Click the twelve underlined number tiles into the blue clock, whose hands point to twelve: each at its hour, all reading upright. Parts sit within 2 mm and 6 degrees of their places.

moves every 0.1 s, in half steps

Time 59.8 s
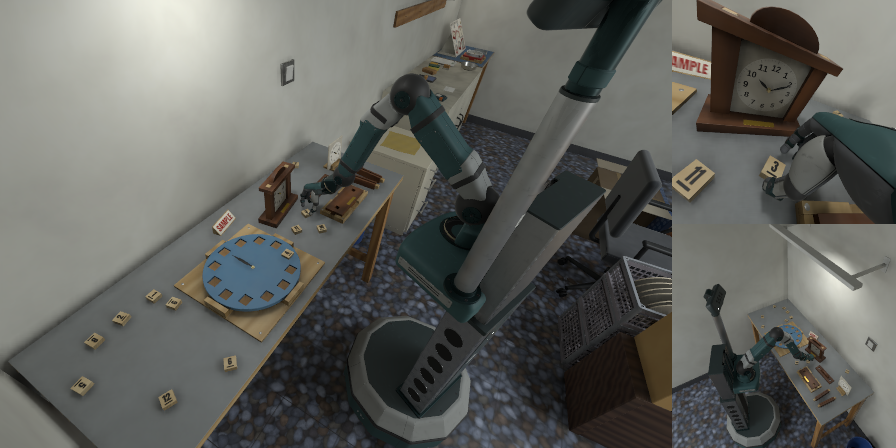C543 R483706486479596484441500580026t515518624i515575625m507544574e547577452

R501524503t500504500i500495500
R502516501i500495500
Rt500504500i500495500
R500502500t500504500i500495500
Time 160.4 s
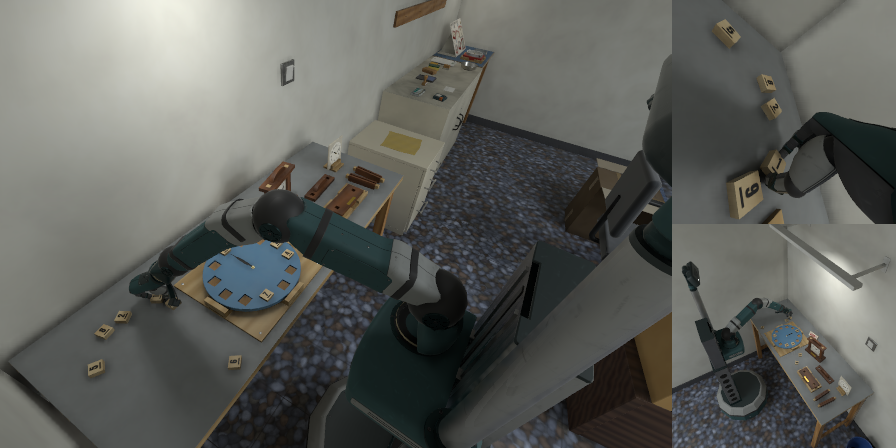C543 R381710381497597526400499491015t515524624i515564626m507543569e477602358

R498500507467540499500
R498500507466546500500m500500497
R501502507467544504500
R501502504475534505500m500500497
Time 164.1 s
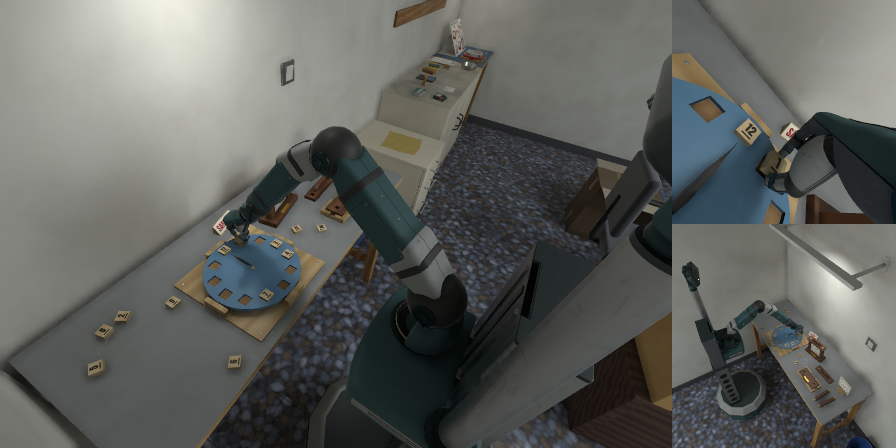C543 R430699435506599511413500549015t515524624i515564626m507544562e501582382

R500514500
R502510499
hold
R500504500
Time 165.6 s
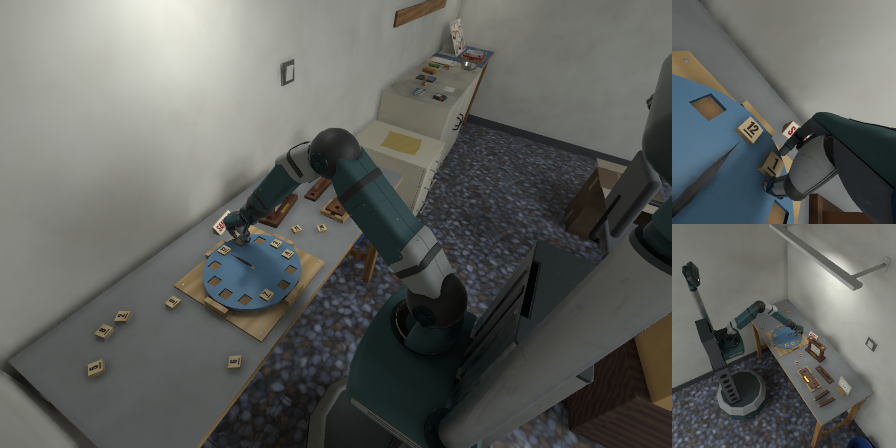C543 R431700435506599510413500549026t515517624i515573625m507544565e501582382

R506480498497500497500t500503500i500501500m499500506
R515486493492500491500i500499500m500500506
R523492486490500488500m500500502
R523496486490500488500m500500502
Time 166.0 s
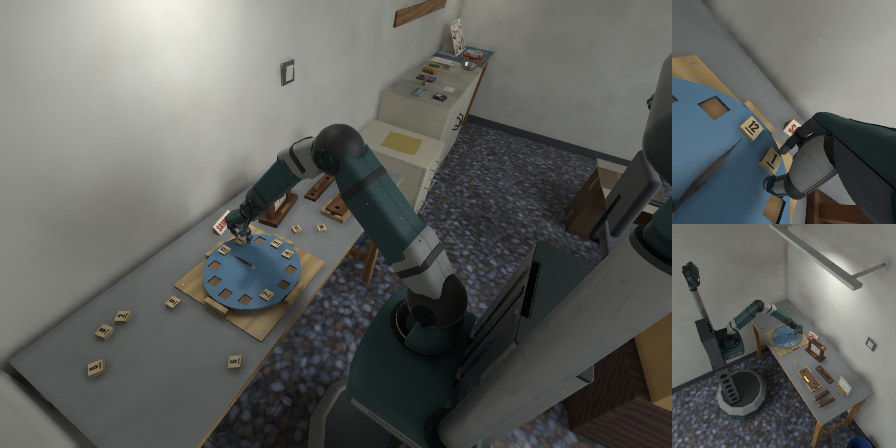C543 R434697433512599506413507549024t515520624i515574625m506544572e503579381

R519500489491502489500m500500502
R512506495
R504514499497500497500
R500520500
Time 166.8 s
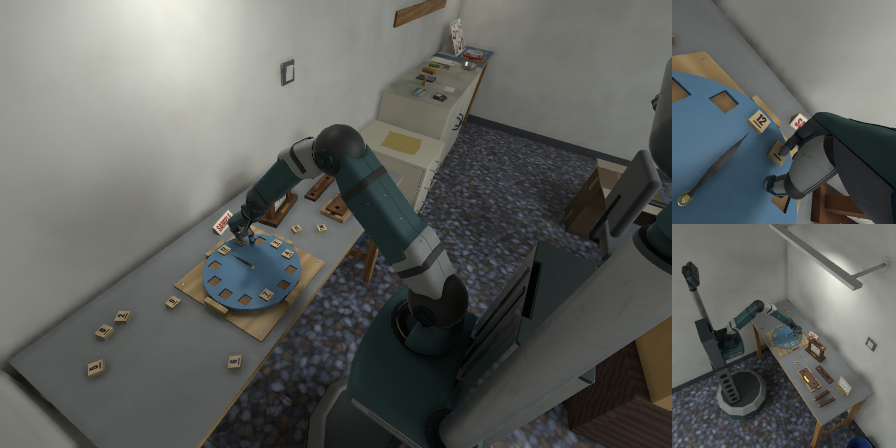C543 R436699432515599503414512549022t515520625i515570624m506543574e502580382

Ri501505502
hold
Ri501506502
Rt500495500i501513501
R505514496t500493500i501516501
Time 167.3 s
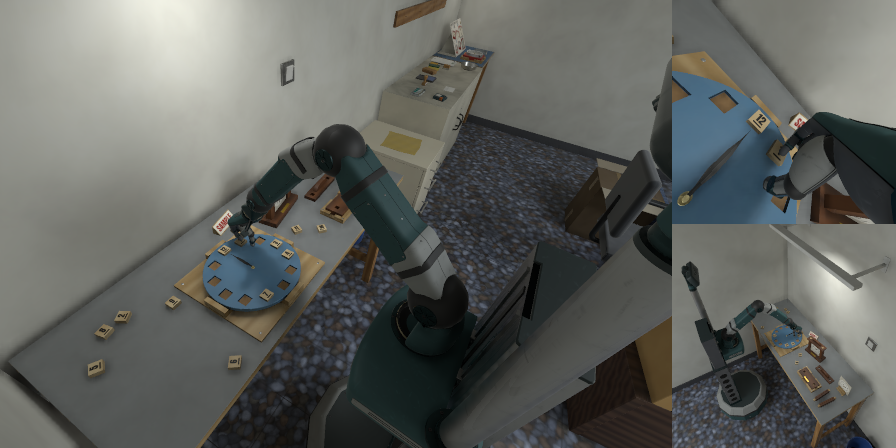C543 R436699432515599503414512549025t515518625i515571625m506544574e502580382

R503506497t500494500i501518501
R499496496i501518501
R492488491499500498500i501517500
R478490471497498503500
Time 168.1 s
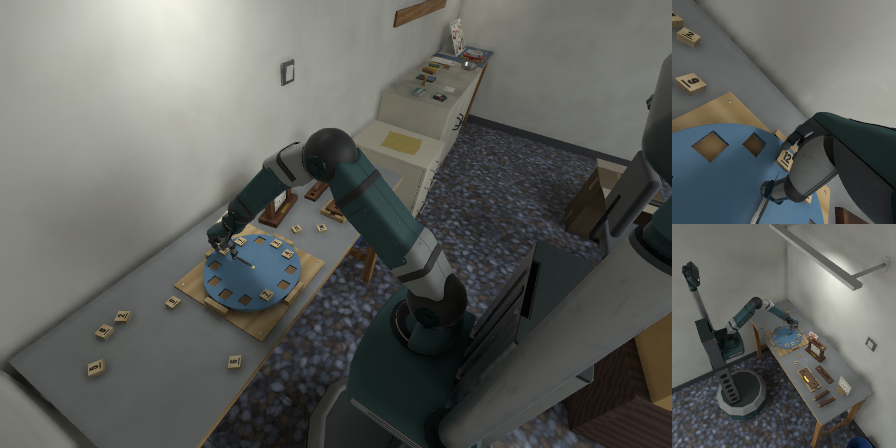C543 R422697413509600498412509547035t515513625i515582625m506544574e498578374

R427500400493498514500
R425500398490498513500i500499500
R425500398490498513500
R428502401490498513500
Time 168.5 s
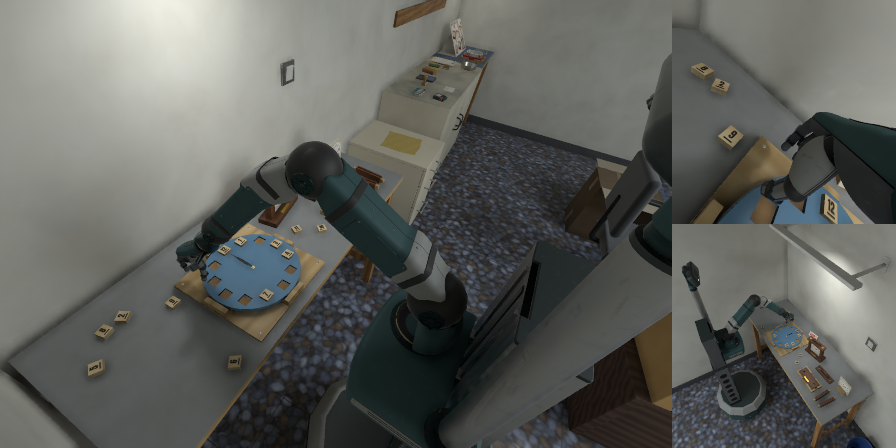C543 R405697392499600492411503546034t515513625i515581625m506544574e492581365

R433506407489500512500
R449522430492500509500
R466534453495500507500
R484534474
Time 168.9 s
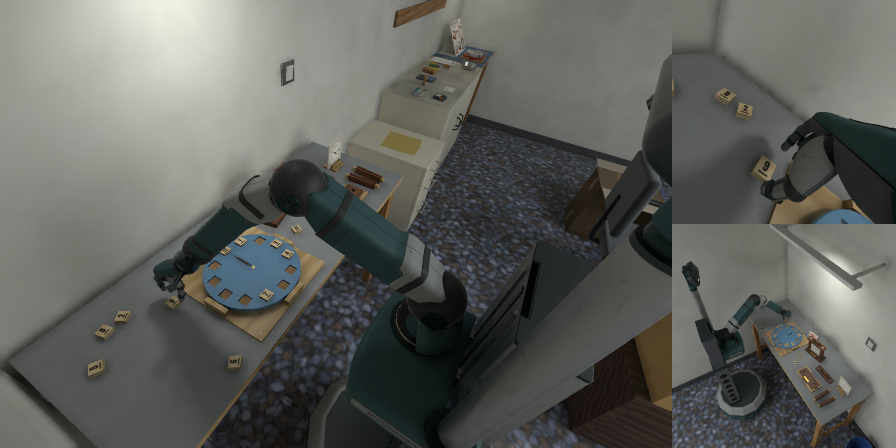C543 R395702379494599487411501546034t515513625i515580625m506544574e486586359

R497524490
R499510498
hold
R500500500500500500500
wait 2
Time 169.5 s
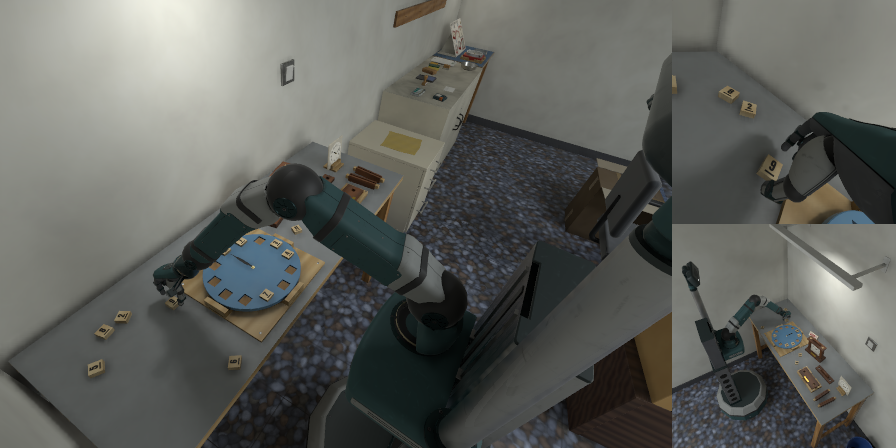C543 R395704378493599486411500546034t515513625i515580625m506544574e484589359

R500502500t500504500i500495500
R498506501
R497518503t500504500i500495500
R498526501t500504500i500495500
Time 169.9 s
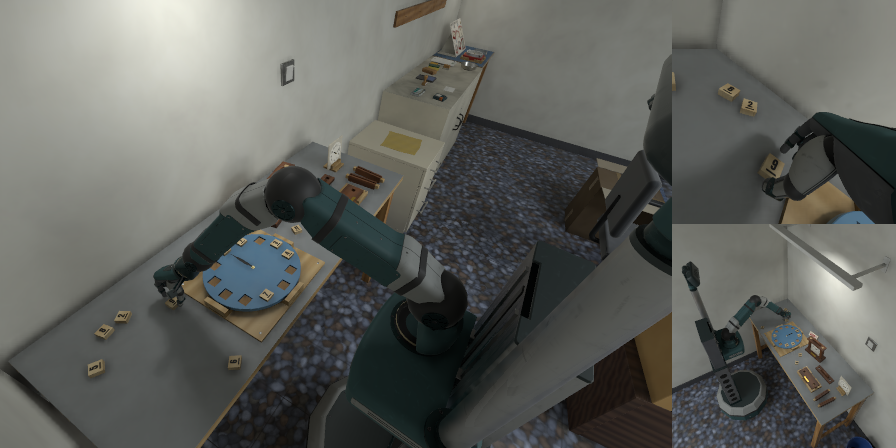C543 R395707378493599486411500546027t515517625i515575625m506544574e483590359

R500524500t500504500i500495500
R500514500t500504500i500495500
R500506500t500504500i500495500
Rt500505500i500495500
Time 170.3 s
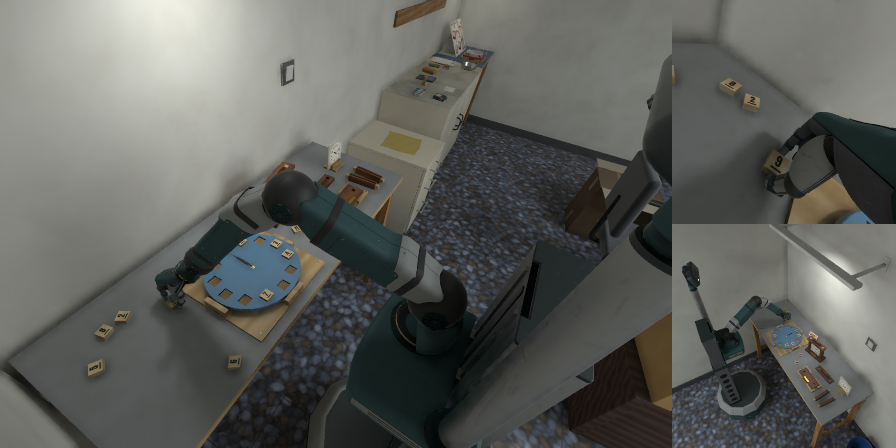C543 R395710378493599486411500546020t515522625i515569626m506544574e482593360

Rt500505500i500495500
R500500500t500505500i500495500
Rt500501500i500499500
Rt500505499i500495499m500500499
Rt500509498i501491498m500500497
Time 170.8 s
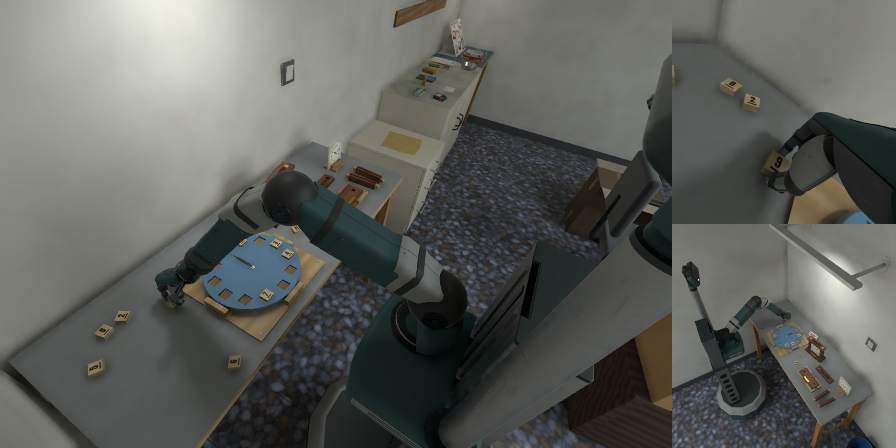C543 R395710378493599486411500545015t515525625i515566626m506544574e482593360

Ri501491497
R500498500t501511497i502489497m500500497
R500486500m500500497
R500468500t501511498i501490498m500500497
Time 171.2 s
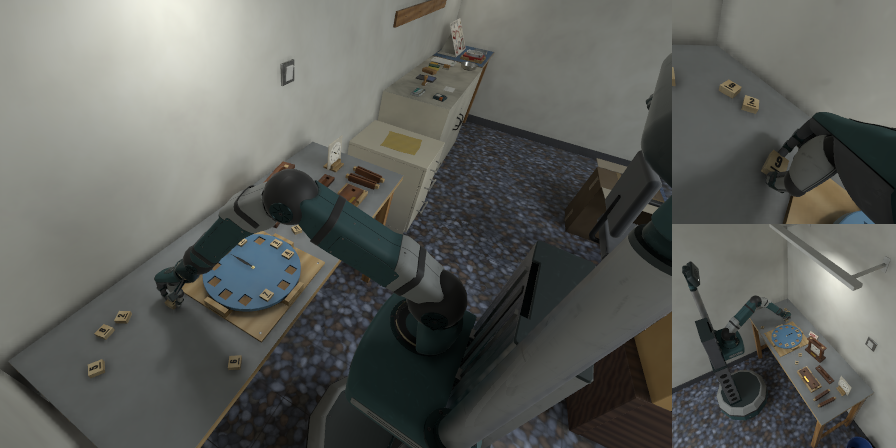C543 R395708378493599486411500546014t515526624i516566625m507544570e483592359

R503444500m500500497
R510430502
R535446505500502500500m500500497
R565474509502502499500
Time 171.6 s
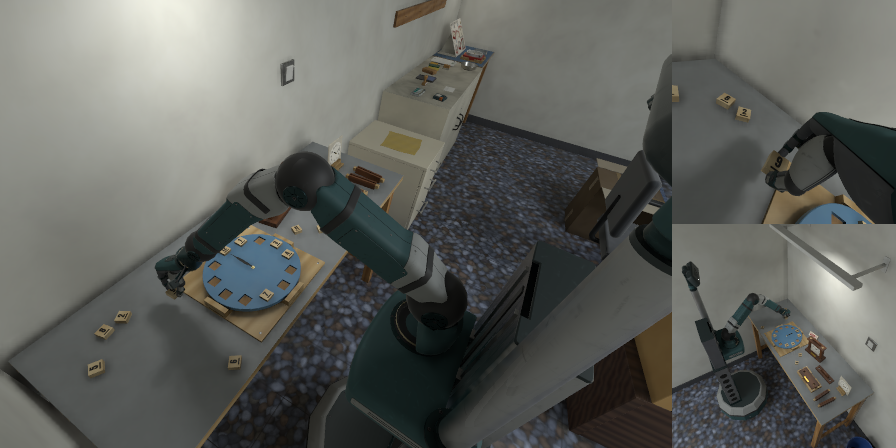C543 R400696379493599487411500546014t515526625i515566626m507544566e489582358

R594492515503502497500m500500497
R613498517505502496500
R616500517505502496500
R605502516505504496500m500501498
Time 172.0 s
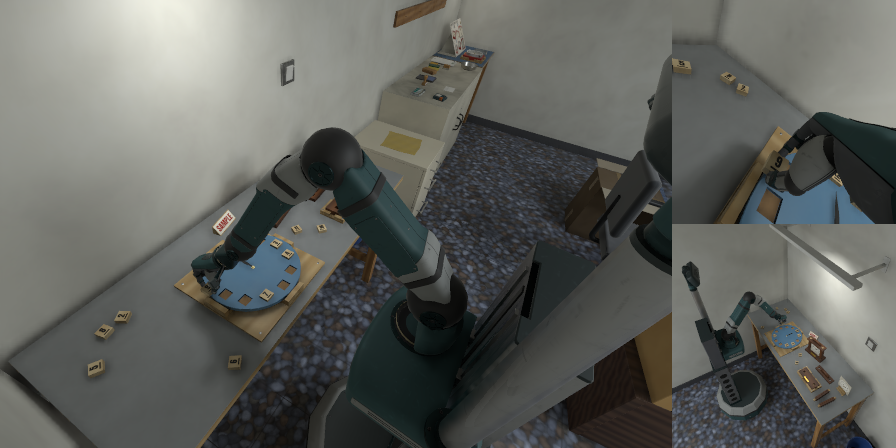C543 R424695382494599491412499548014t515526625i515566626m507544564e499571359

R571506511
R538510508
R515510506
R505508503
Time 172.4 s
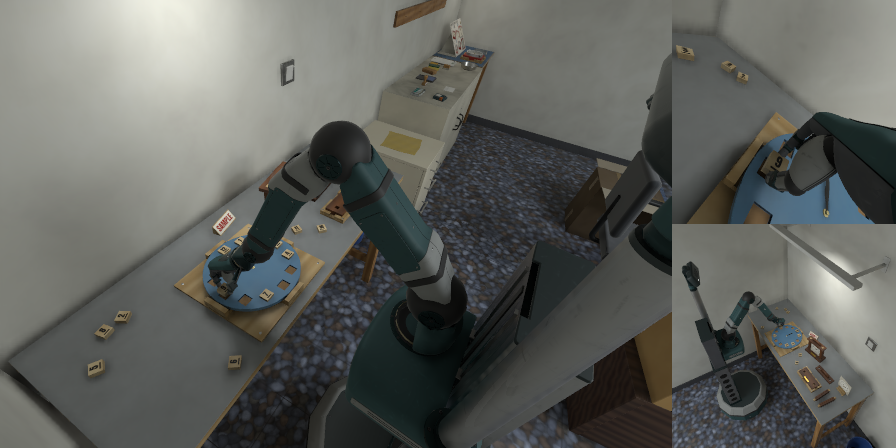C543 R432697383495600492413500549015t515526625i515566626m507545562e502569360

R501504502
R498502501500500500500
hold
R500500500
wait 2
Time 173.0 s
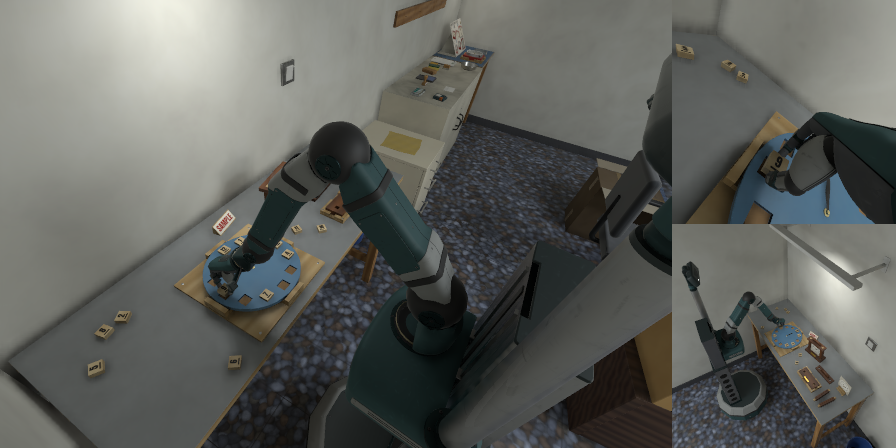C543 R432697384495600492413500549015t515526625i515566626m507545562e502569361

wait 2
R500502500498502501500
R500508500
R500512500
R500514500
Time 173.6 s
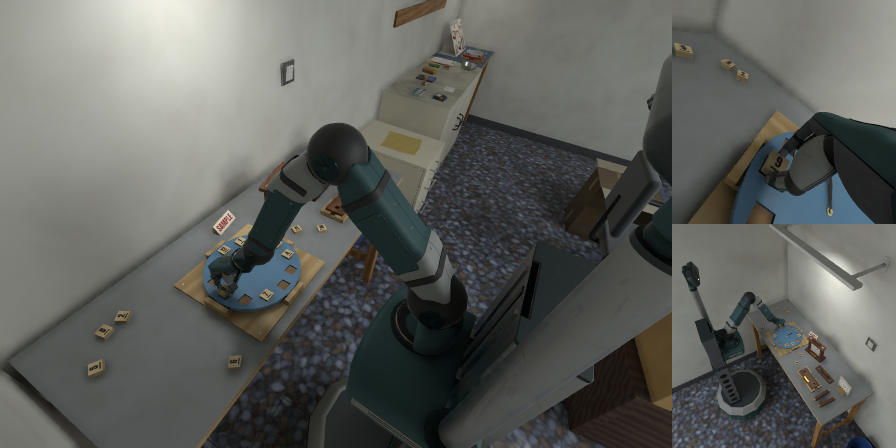C543 R431699383495599491413500550015t515526625i515566626m507545562e501570361

R500514500
R500510500
R500506500
hold
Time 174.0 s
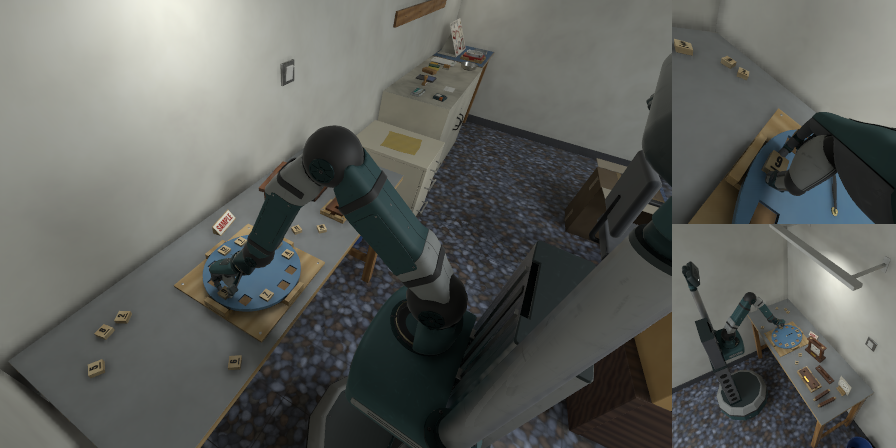C543 R431701383495599491413500550014t515526625i515566626m507545562e499571362

hold
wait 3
Rt500505499i501494499
Rt500499500i500499500
R500498500t500498500i500502500
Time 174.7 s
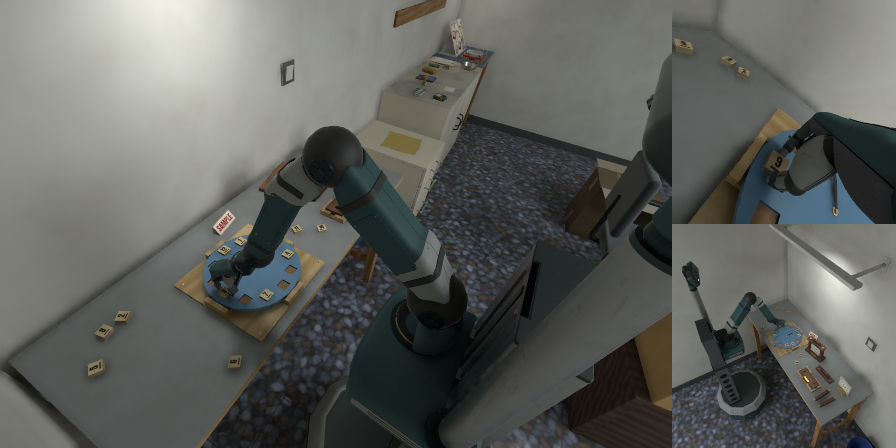C543 R431701383495599491413500550015t515525625i515567626m507545562e499571362

Rt500496500i500504500
R500494500t500493500i500508500m500499503
R500490500t500495500m500499507
R504484499499502498500t500498500i500503500m500498507
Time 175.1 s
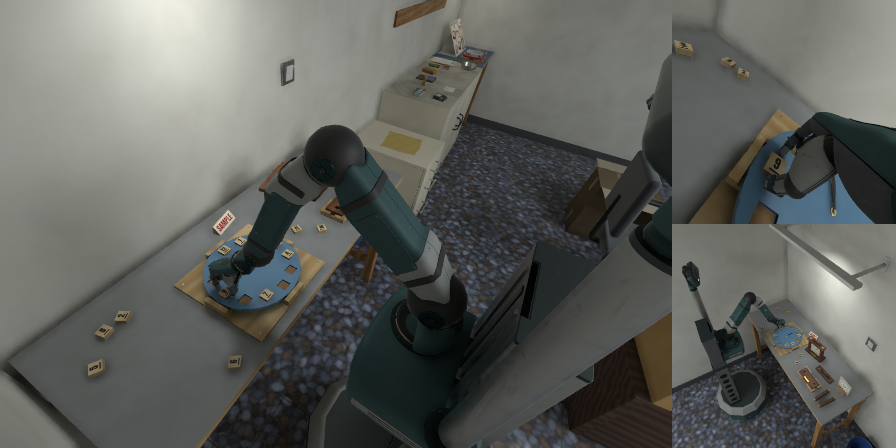C543 R431700383495599491413500550025t515519625i515574626m507544566e500571361

R507480496496502495500i500500499m500499507
R513484494497500490500i500499499m500500505
R519494489496498485500t500501500
R519498489494498484500m500501502
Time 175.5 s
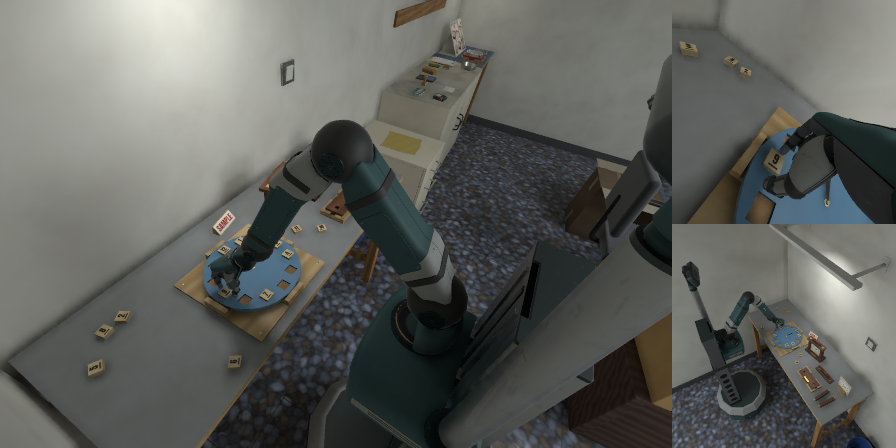C543 R435697382501599488414507550024t515520625i515574625m507543573e503568360

R516498492494500487500
R509506495496500493500
R503514497
R502520499
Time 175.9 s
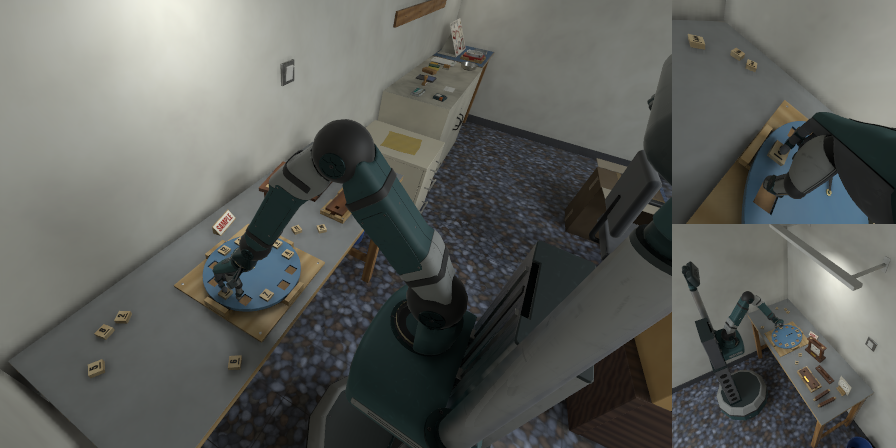C543 R437698380507599486414514549023t515520625i515573625m507544574e503568360

R502520499
R504522499i500501501
R504522499
Ri500503502
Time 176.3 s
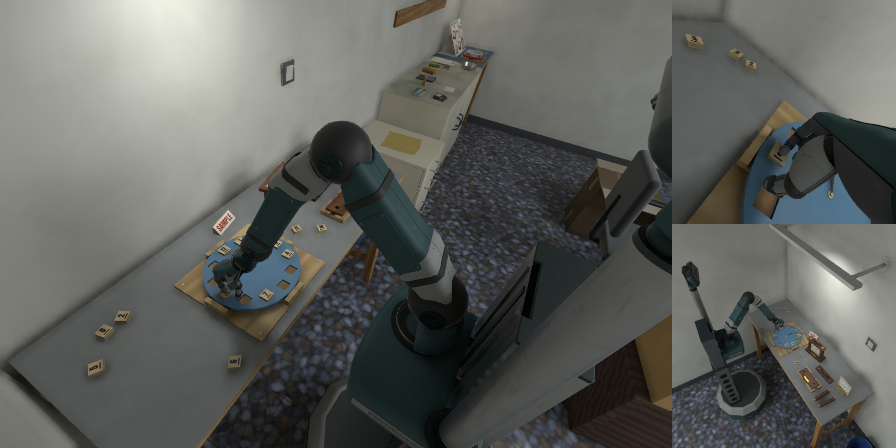C543 R436699381505599486414511550022t515520625i515570624m507544574e502569360

Ri500504502
Ri499505502
Ri499506502
R506520495t500496500i499512501
R507512496t500493500i499516501
R505504496i500518500
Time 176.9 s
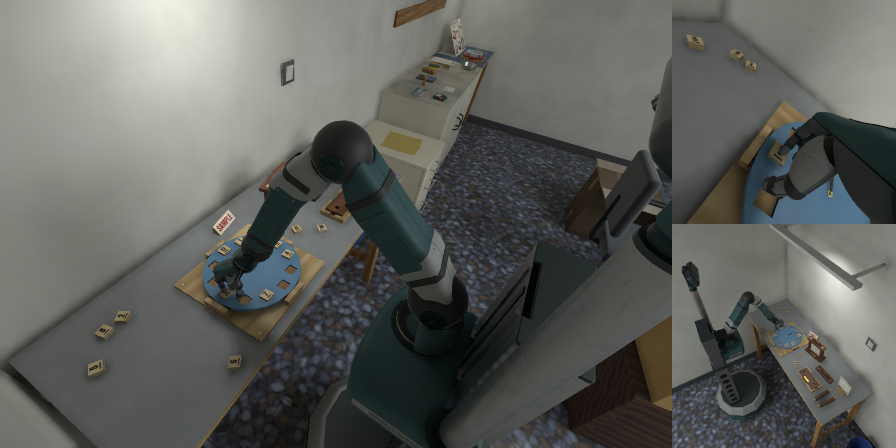C543 R437699381506599486414512550026t515517625i515573625m507544574e502568360

R502494493499498496500i500517500
R501488486500494497500i500515499
R508488457504484499500i500503500
R515494425508472504500i500494500
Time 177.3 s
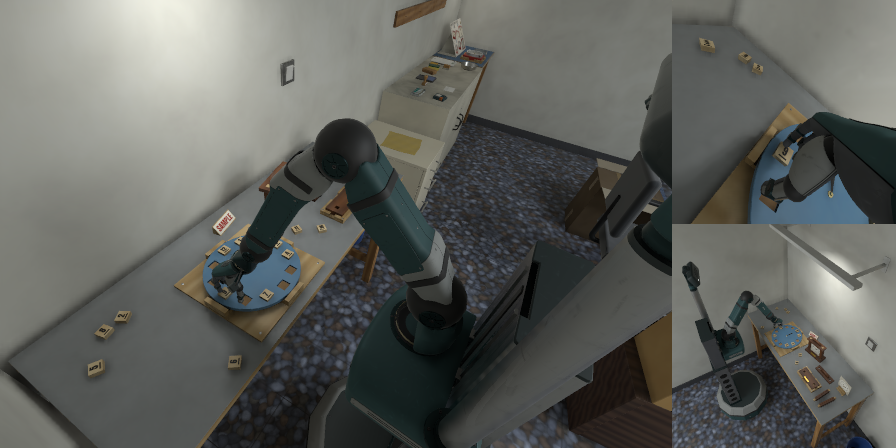C543 R438697376508599488411512544038t515513625i515590625m507544574e504566357

R522498395512460505500i500491500
R524500376514452507500
R526502369515448508500
R525506374515450508500
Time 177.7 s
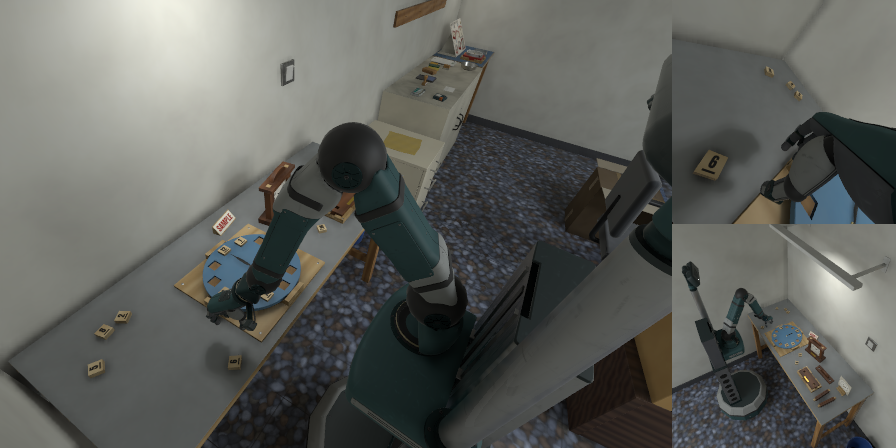C543 R443697352504600501401504512034t515513625i515581625m507544574e506563346

R520520400509460508500
R513534429507474505500
R508534460503486503500
R503526482
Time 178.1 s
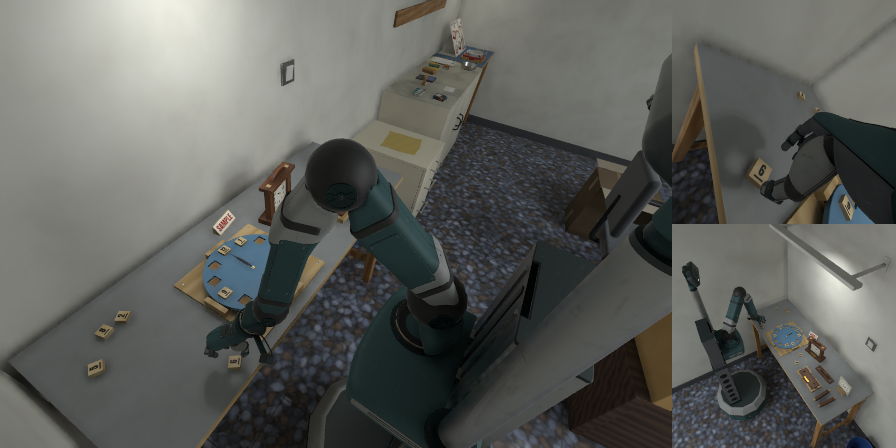C543 R446702337499600508400500491034t515513625i515581625m507544574e501566340

R502512493
R500504497
hold
hold
hold
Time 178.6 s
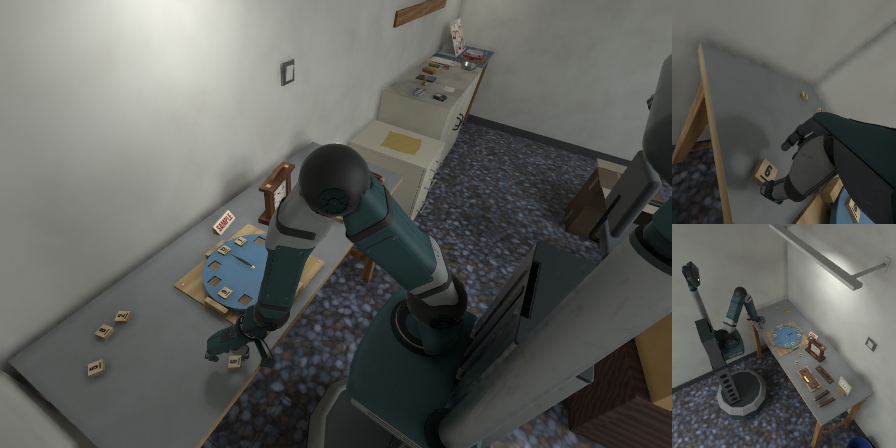C543 R446704337499600507400500490034t515513625i515581625m507544574e500567339

R504502499t500503500i500495500
R508504501502498499500
R510516502t500503500i500495500
R510526502t500504500i500495500
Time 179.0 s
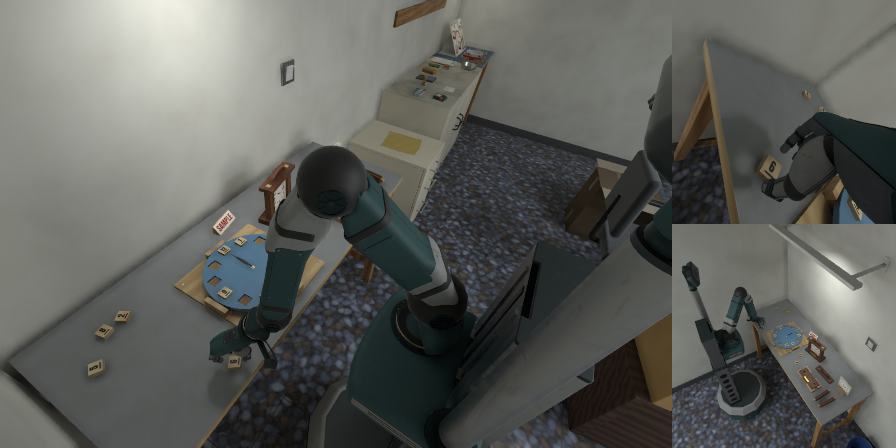C543 R448707337500600508401500490029t515516625i515575625m507544574e499568339

R506524501t500504500i500495500
R501516502501498502500t500505500i500496500
R501508502t500505500i500496500
R500502500500500500500t500505500i500496500
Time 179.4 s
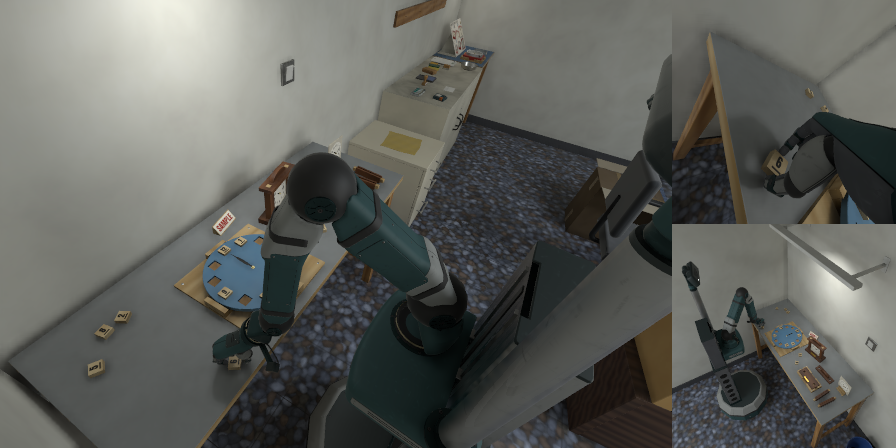C543 R448710337499600509401500489020t515522625i515570625m507544574e496571339

Rt500505500i500496500
Rt500505500i500496500
Rt500506500i500496500
Rt500502499i500499499
Rt500506498i500495498m500500499
Rt501509498i501491498m500500497
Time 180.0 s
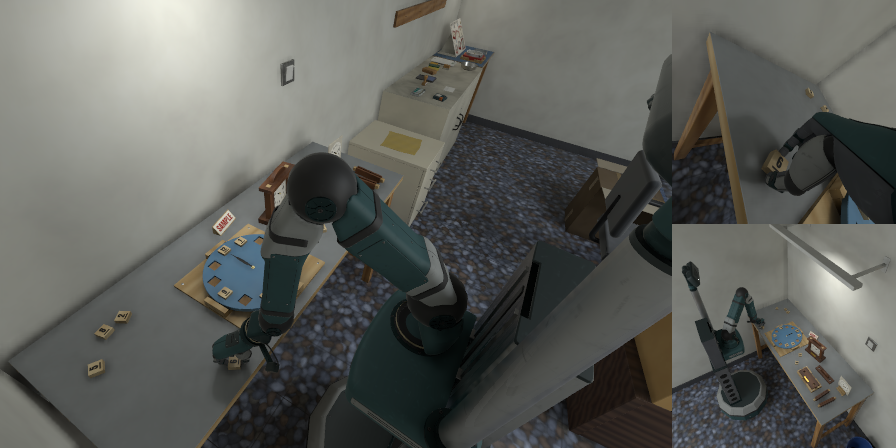C543 R448709337499600509401500489015t515526624i515567625m507544574e496571339

R500498500
R500486500m500500497
R501470502t500509498m500500497
R501446502m500500497
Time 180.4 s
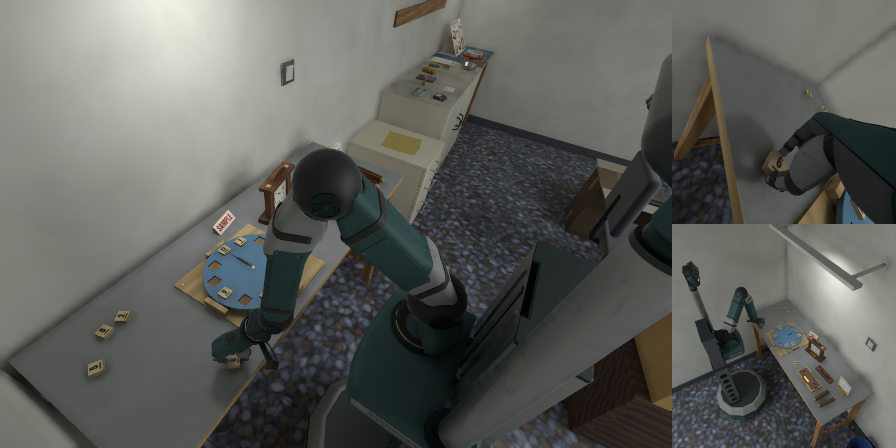C543 R448706337499600509401500489014t515526625i515567625m507544570e498568339

R504430507500502500500
R512446529500508500500i501491498m500500497
R521472553500516500500
R531492584499524498500t501508498m500500497
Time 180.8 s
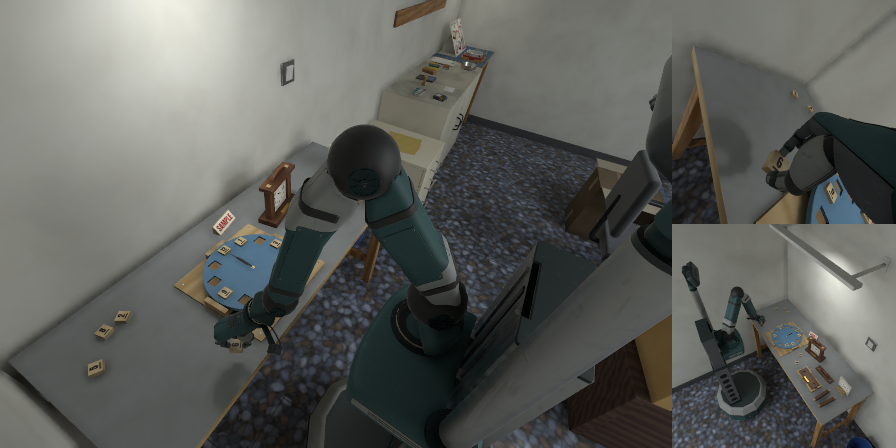C543 R451695343499600508400500495014t515527624i515567625m507544566e509560342

R540498607500532500500
R548500619500536500500m500500497
R547500625500536500500
R548500626502538499500
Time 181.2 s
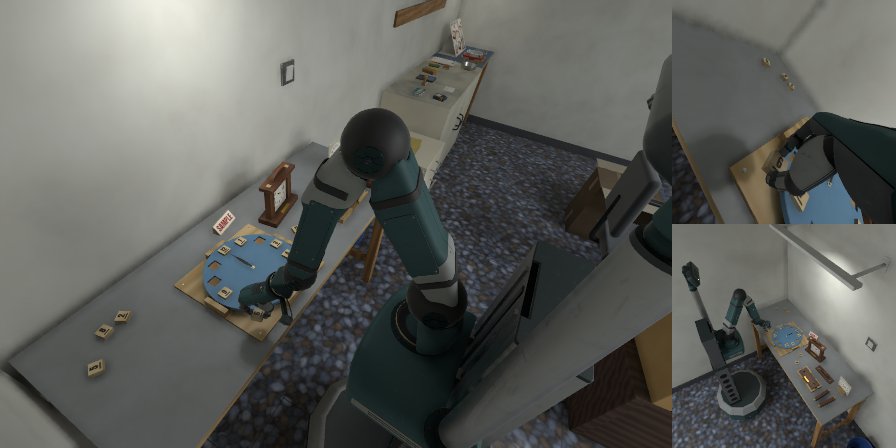C543 R460695366501600507402500521014t515526624i515567625m507544563e514558352

R550500625502538499500
R548502616502534499500
R541502602502530499500
R529506572502520499500
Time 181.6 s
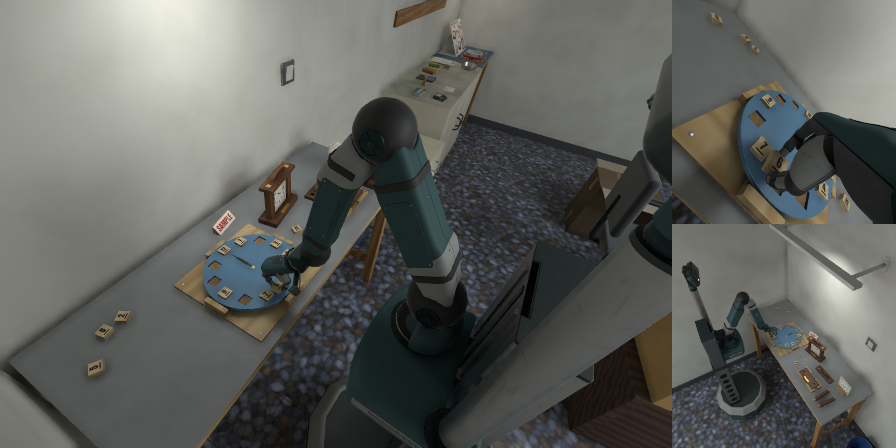C543 R469695389503600506411500545014t515526624i515567625m507544563e518558362

R517510543503510500500
R510510521
R504508507
hold
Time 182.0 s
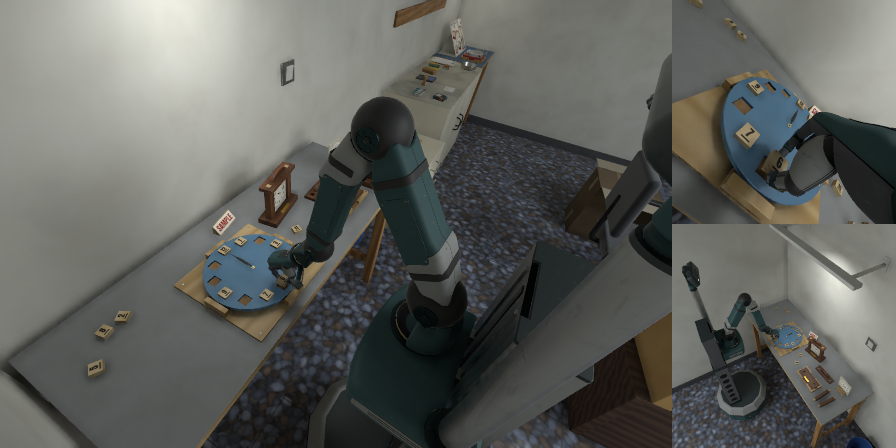C543 R472697394504600507413500549014t515526624i515567625m507544563e517560366

R501502502
hold
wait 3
R500502500
R500508500
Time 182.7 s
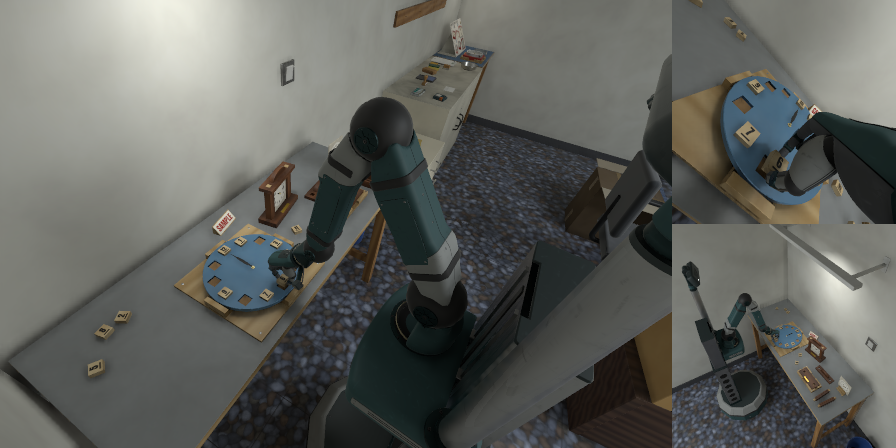C543 R472697394504600507413500549014t515526624i515567625m507544563e517560366

R500512500
R500514500
R502516499
R500512500
